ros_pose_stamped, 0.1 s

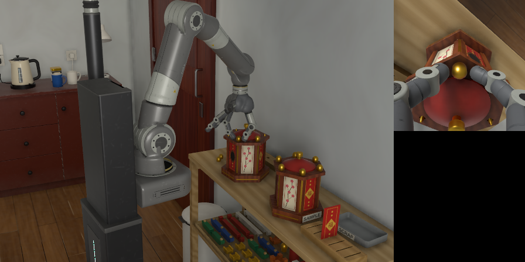R 502 128 198, 0 -1 -100, -47 88 0, 27, tips 0 -26 176, 30 124 157, 0 25 178, -30 124 157. Base. Camera -559 -1283 826, 49 81 -33, 85 -52 0
pose: {position: {x: 0.5017, y: 0.1283, z: 0.1980}, orientation: {x: 0.242, y: -0.970, z: 0.002, w: 0.002}}
gripper: {position: 0.0272}
thumb: {thumb_x: 0.0000, thumb_y: -0.0259, thumb_z: 0.1760}
index: {index_x: 0.0303, index_y: 0.1245, index_z: 0.1568}
middle: {middle_x: 0.0000, middle_y: 0.0246, middle_z: 0.1778}
ring: {ring_x: -0.0303, ring_y: 0.1245, ring_z: 0.1568}
base: {forward: 0.0000, left: 0.0000, turn_left: 0.000}

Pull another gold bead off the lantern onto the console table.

pose: {position: {x: 0.5018, y: 0.1285, z: 0.1959}, orientation: {x: 0.242, y: -0.970, z: 0.002, w: 0.001}}
gripper: {position: 0.0192}
thumb: {thumb_x: 0.0000, thumb_y: -0.0209, thumb_z: 0.1760}
index: {index_x: 0.0303, index_y: 0.1242, index_z: 0.1571}
middle: {middle_x: 0.0000, middle_y: 0.0206, middle_z: 0.1778}
ring: {ring_x: -0.0303, ring_y: 0.1242, ring_z: 0.1571}
